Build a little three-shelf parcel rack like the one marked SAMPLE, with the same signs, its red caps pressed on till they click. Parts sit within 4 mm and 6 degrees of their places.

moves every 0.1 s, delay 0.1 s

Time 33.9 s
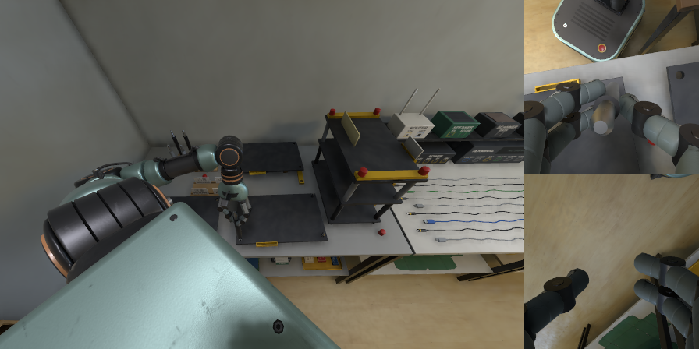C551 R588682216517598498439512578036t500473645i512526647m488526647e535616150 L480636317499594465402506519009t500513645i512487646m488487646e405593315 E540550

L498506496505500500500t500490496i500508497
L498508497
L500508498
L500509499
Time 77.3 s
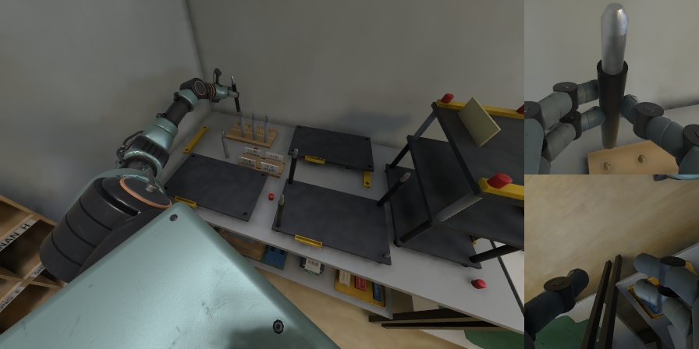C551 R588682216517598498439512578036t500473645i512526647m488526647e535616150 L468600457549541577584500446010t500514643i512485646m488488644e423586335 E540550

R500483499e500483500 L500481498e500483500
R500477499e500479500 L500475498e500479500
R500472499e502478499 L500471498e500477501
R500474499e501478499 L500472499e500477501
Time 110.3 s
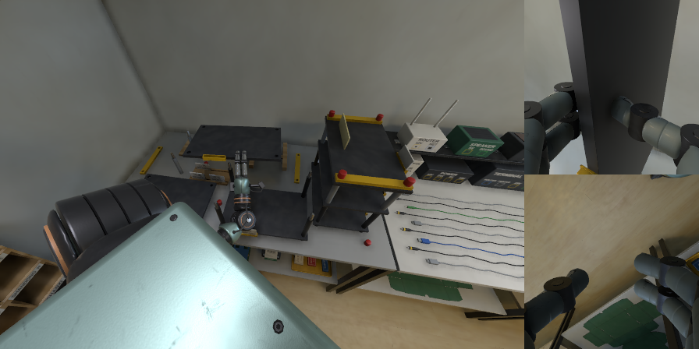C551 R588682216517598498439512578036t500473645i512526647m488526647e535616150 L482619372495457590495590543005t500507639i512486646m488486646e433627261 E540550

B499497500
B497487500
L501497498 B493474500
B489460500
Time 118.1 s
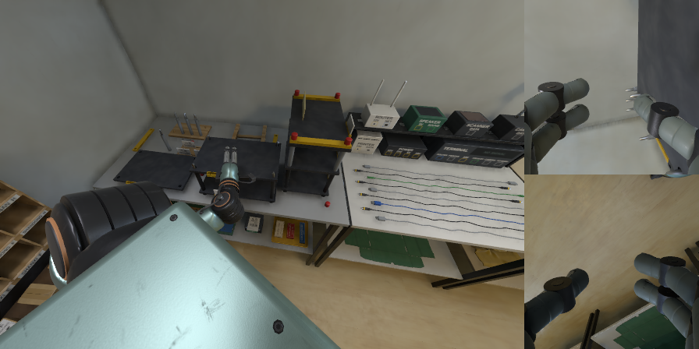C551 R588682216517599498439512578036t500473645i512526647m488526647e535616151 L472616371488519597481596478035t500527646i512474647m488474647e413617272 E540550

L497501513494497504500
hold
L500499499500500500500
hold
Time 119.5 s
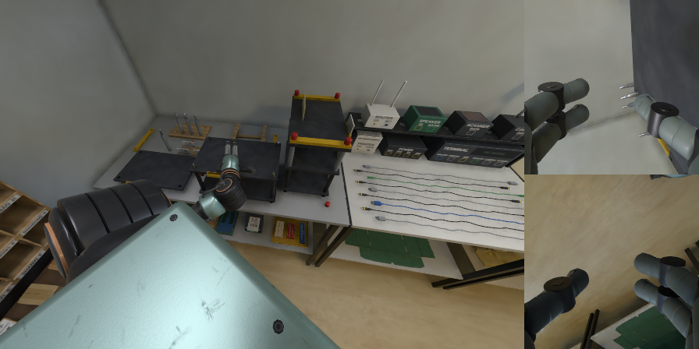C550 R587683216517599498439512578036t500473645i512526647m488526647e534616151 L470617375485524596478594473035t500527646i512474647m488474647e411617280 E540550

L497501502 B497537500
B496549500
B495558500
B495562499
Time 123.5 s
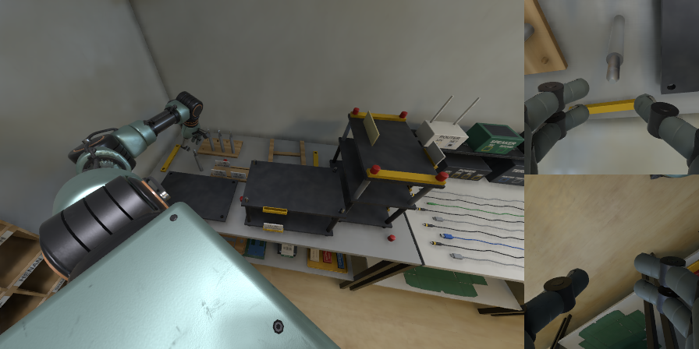C551 R588682216517598498439512578036t500473645i512526647m488526647e535616150 L420639411471594519460506408035t500527646i512474647m488474647e407578326 E540550

hold
hold
L500498498
hold
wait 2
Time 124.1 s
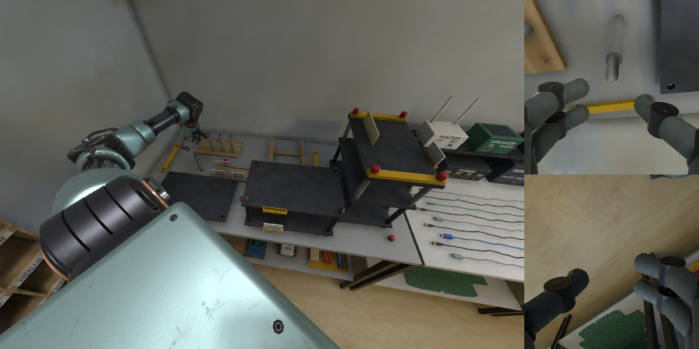C551 R588682216517598498439512578036t500473645i512526647m488526647e535616150 L420639410471594519460506408035t500527646i512474647m488474647e406578326 E540550

L500507498
L500517498
L501524498
L501525499500500501500
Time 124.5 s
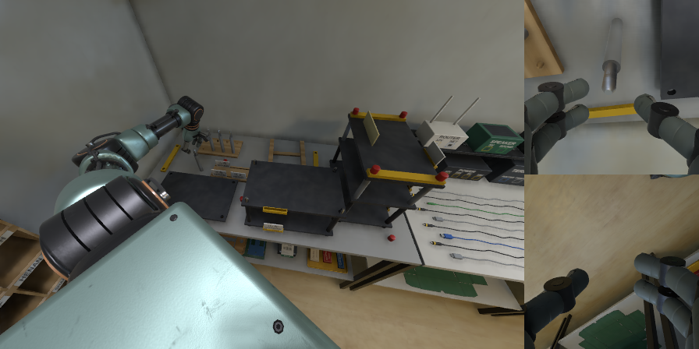C551 R588682216517598498439512578036t500473645i512526647m488526647e535616150 L420646410471594518460506408035t500527646i512474647m488474647e408583325 E540550

L500525499
L501524499
L500521498
L500517498
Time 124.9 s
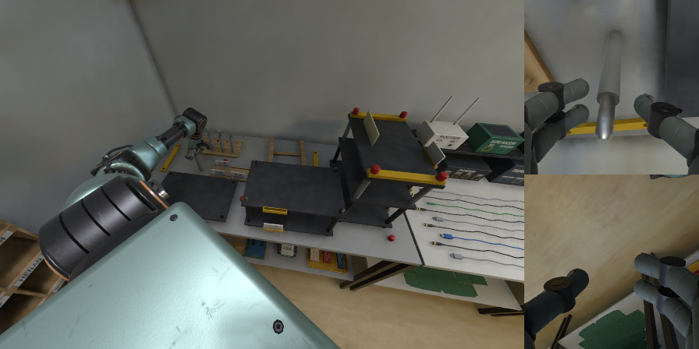C551 R588682216517598498439512578036t500473645i512526647m488526647e535616150 L420656410470594518460505408035t500527646i512474647m488474647e413591324 E540550

L500508499
L500502499
hold
Lt500496500i500505500m500504500
Lt500488500i500512500m500512500
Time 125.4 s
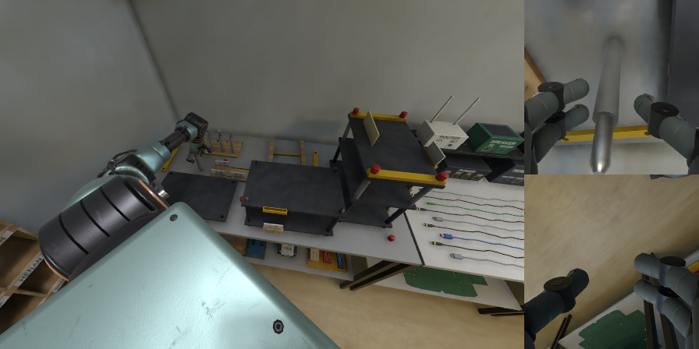C551 R588682216517598498439512578036t500473645i512526647m488526647e535616150 L419659410470594518460505408035t500527646i512474647m488474647e414592324 E540550

Lt500488500i500512500m500512500
Lt500495499i500505499m500504499
Lt500482492i500515494m500514494
Lt500497499i500503499m500503499
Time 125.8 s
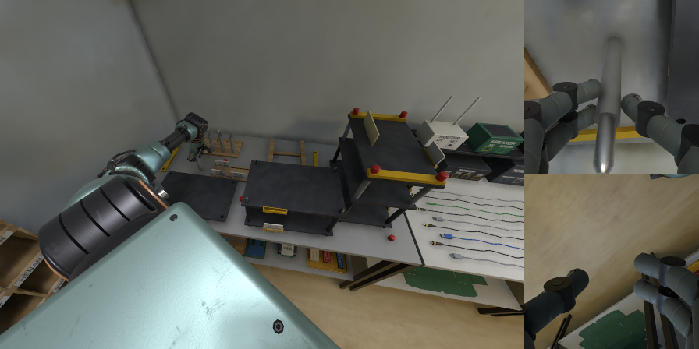C551 R588682216517598498439512578036t500473645i512526647m488526647e535616150 L420659410470594518460505408014t500516645i512485646m488484646e414592324 E540550

Lt500489497i500509498m500509498
Lt500480491i500516494m500517494
Lt500473485i500521490m500523490
Lt500477487i500518491m500519491
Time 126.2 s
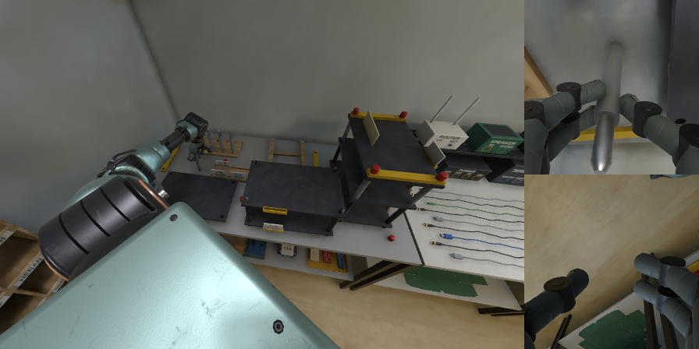C551 R588682216517598498439512578036t500473645i512526647m488526647e535616150 L419659410470594518460505408008t500513645i512488646m488487646e414592324 E540550

Lt500481490i500515493m500516493
Lt500484493i500513495m500514495
Lt500486494i500512496m500512496
L501497499t500487495i500510496
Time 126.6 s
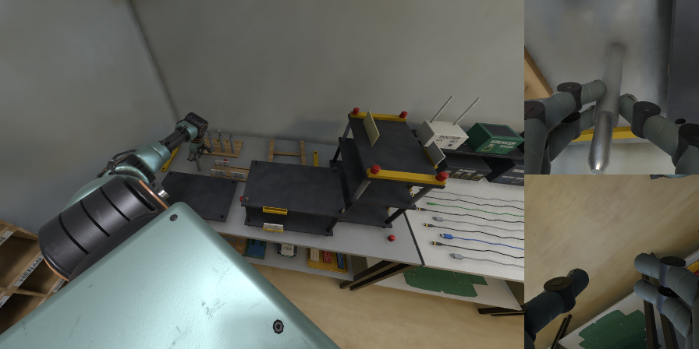C551 R588682216517598498439512578036t500473645i512526647m488526647e535616150 L419659410470594518460505408008t500512644i512488646m488486646e414592324 E540550

L501487499t500489495i500509496m500511496
L501474499500501500500t500490496i500508497m500509497
L505464498499505500500t500491496i500506497m500508497
L512460497498510500500t500492497i500505498m500507497
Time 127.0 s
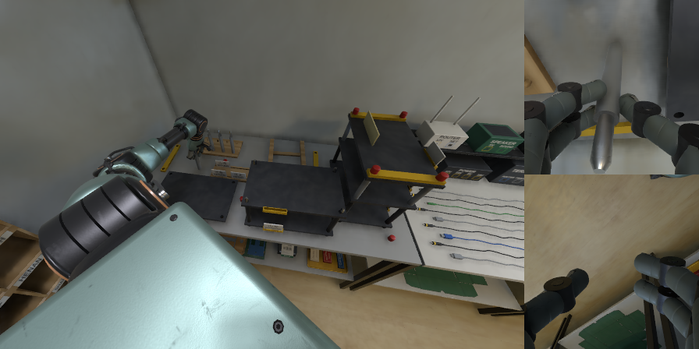C551 R588682216517598498439512578036t500473645i512526647m488526647e535616150 L420652410470594519459505409009t500513645i512488646m488486646e410586325 E540550

L523463495497518501500t500493497
L532468495496525501500
L536473493496528501500
L536475492496528501500t500492497
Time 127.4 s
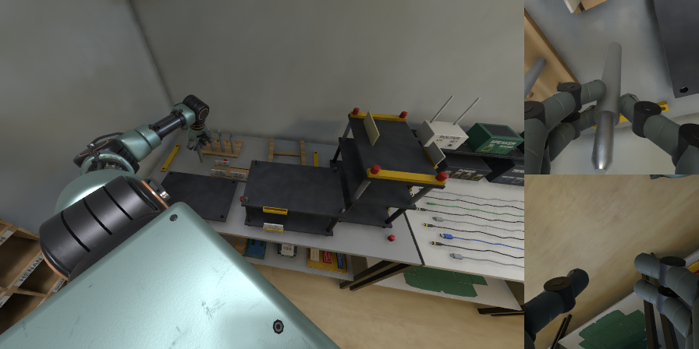C551 R588682216517598498439512578036t500473645i512526647m488526647e535616150 L430638409475594522435501424009t500514645i512488646m488486646e407579326 E540550

L537475490496529501500i500506498
L538477489496529500500t500491496m500508497
L537478487497528499500
L537478486498528499500
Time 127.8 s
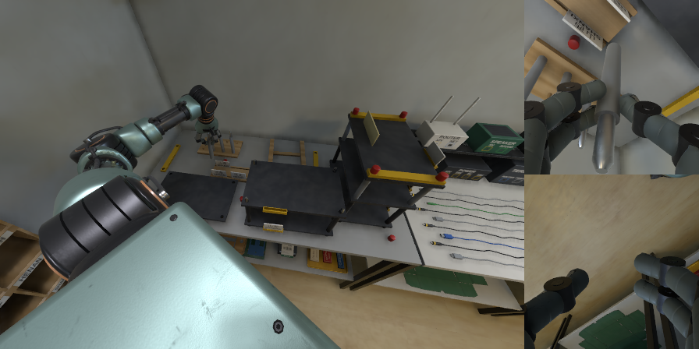C551 R588682216517598498439512578036t500473645i512526647m488526647e535616150 L446629405484595525410497457009t500513645i512488646m488486646e407578327 E540550

L536477485498529499500
L536477484498530499500
L534478484499529499500
L534478483499529498500
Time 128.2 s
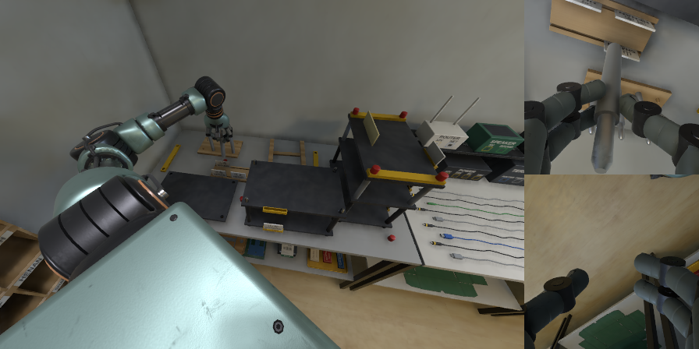C551 R588682216517598498439512578036t500473645i512526647m488526647e535616150 L462620400497596527400497498009t500513645i512488646m488486646e408577329 E540550

L533479482500528498500
L532478481500529498500
L531479481501528497500
L532479479501529496500
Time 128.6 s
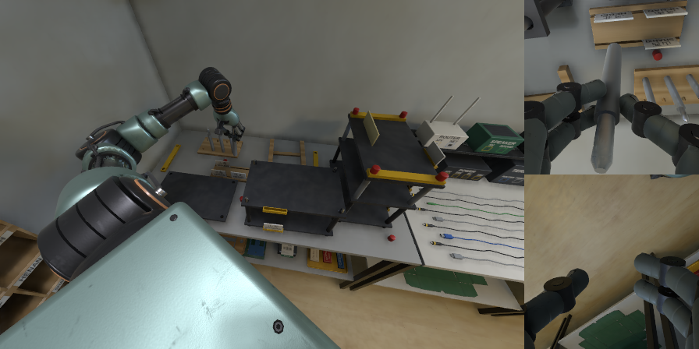C551 R588682216517598498439512578036t500473645i512526647m488526647e535616150 L476611392510596525408499539009t500513645i512488646m488486646e410577330 E540550

L531482478501529496500
L531485478501528495500
L526492481500523495500
L521496485500518496500
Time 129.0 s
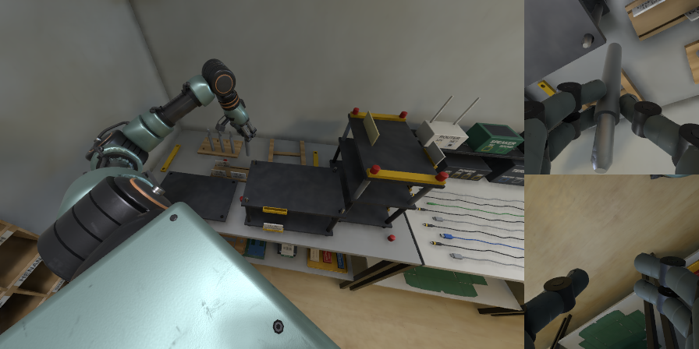C551 R588682216517598498439512578036t500473645i512526647m488526647e535616150 L489605384526595520431503572009t500513645i512488646m488486646e414581331 E540550

L511498491500510498500
hold
hold
hold
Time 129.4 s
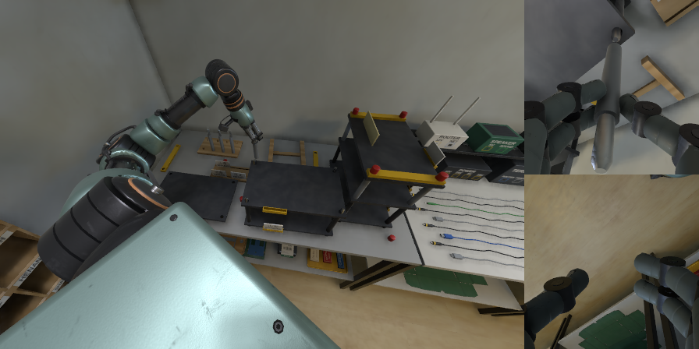C551 R588682216517598498439512578036t500473645i512526647m488526647e535616150 L493605381530594516441505580009t500513645i512488646m488486646e415582331 E540550

hold
L500500499497500503500
L500502499495500506500
L502505499496500505500
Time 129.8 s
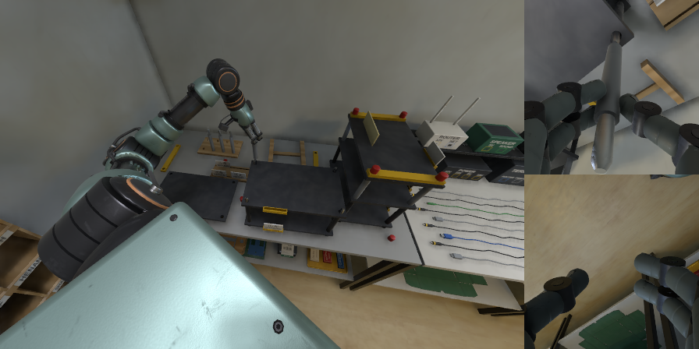C551 R588682216517598498439512578036t500473645i512526647m488526647e535616150 L493605381527596512440506580009t500513645i512488646m488486646e422588333 E540550

L501508499
L499509499
L498509498
L499510498
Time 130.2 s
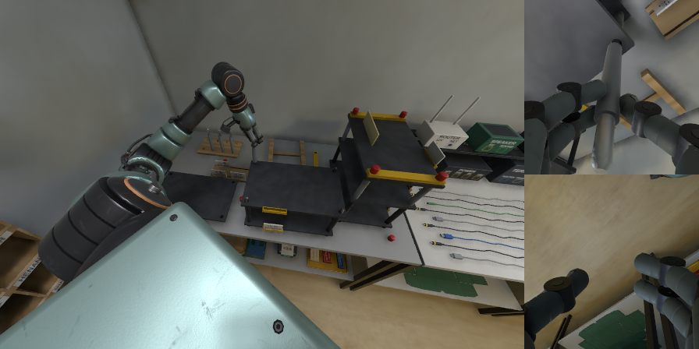C551 R588682216517598498439512578036t500473645i512526647m488526647e535616150 L493609381525596511440506580009t500513645i512488646m488486646e423590332 E540550

L500511498
L501507499
hold
hold
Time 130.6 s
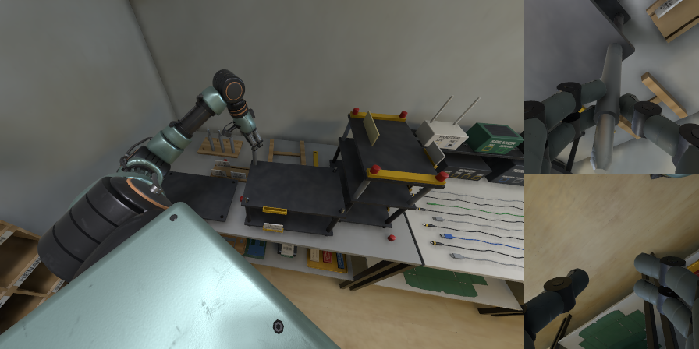C551 R588682216517599498439512578036t500473645i512526647m488526647e535616150 L493613381525596511440506580009t500513645i512488646m488486646e422592331 E540550

Lm500509497
Lt500493498i500505499m500507498
Lt500498499i500502499m500502499
Lt500501500i500499500m500499500
Lt500502500i500498500m500498500
Lt500503500i500496500m500497500
Lt500504500i500495500m500496500
Lt500511500i500488500m500489500
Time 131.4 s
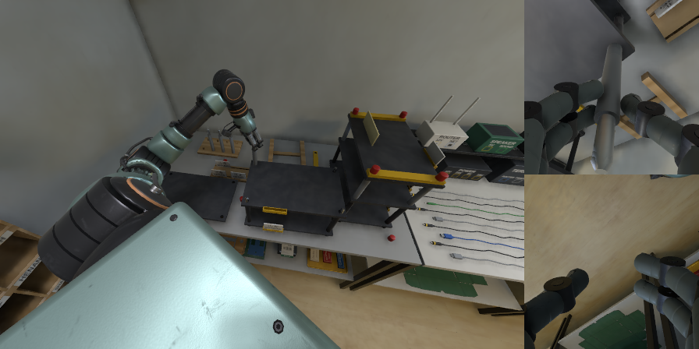C551 R588682216517598498439512578036t500473645i512526647m488526647e535616150 L493613381525596511440506580016t500517645i512484646m488483646e422592331 E540550

Li500490500m500491500
hold
hold
hold
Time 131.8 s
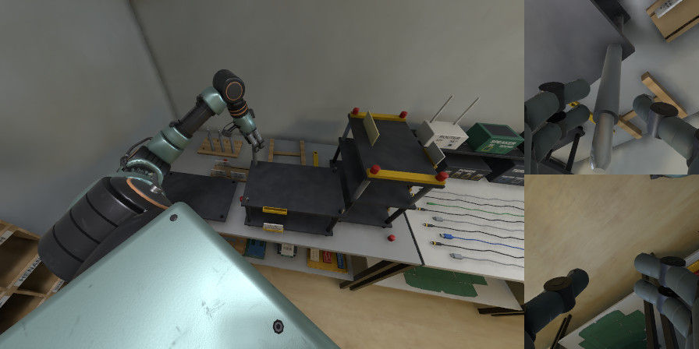C551 R588682216517598498439512578036t500473645i512526647m488526647e535616150 L493613381525596511440506580035t500527645i512474646m488474646e422592331 E540550

hold
L500497498
L500486499
L500473499501500499500
L500462499501500498500
L499456500500498497500
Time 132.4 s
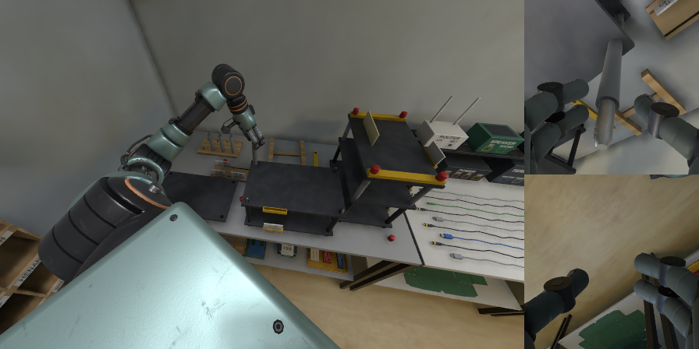C551 R588682216517598498439512578036t500473645i512526647m488526647e535616150 L493606381525596512440506580035t500527645i512474646m488474646e423588334 E540550

L496460507498490495500
L492469514497481493500
L489482519495475493500
L486491522493472494500
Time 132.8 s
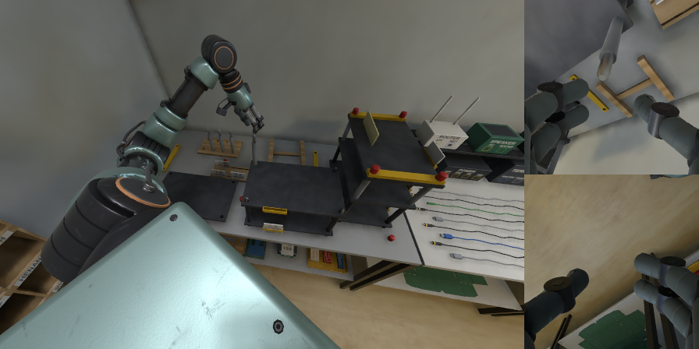C551 R588682216517599498439512578036t500473645i512526647m488526647e535616150 L491591386530594514427513568035t500527645i512474646m488474646e422581337 E540550

L485500524493470495500
L485506524493470496500
L486511522492471496500
L485513521492470495500
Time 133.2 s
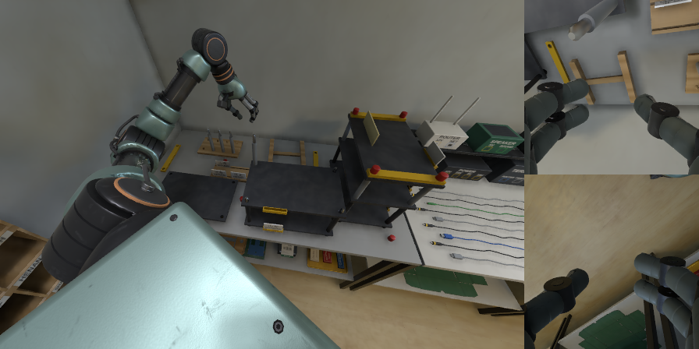C551 R588682216517598498439512578036t500473645i512526647m488526647e535616150 L485592396531594517408525530035t500527645i512474646m488474646e422580337 E540550

L485515520493470495500
L484515519493470496500
L484515518493471496500
L485516517493471495500
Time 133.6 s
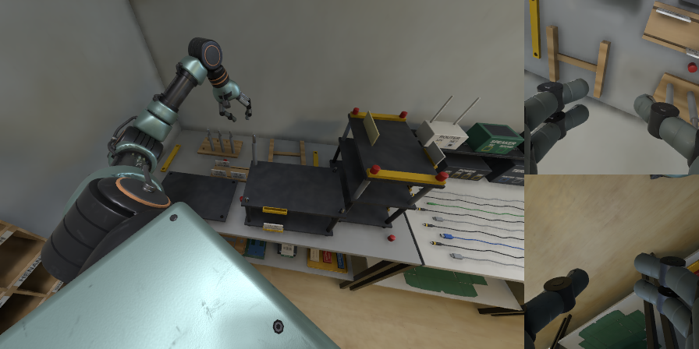C551 R588682216517598498439512578036t500473645i512526647m488526647e535616150 L478599405529594519406532486035t500527645i512474646m488474646e421580336 E540550

L484516517493470495500
L483516517493470496500
L484515516494471495500
L484515515494472495500
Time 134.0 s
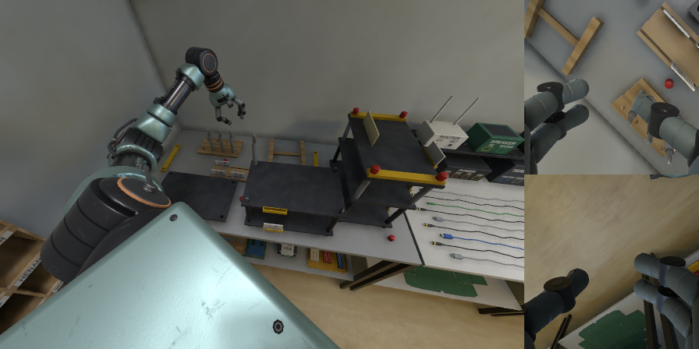C551 R588682216517598498439512578036t500473645i512526647m488526647e535616150 L471606413527594521424534445035t500527645i512474646m488474646e420581336 E540550

L485513512495475496500
L489510509496481497500
L494505504498489498500
hold
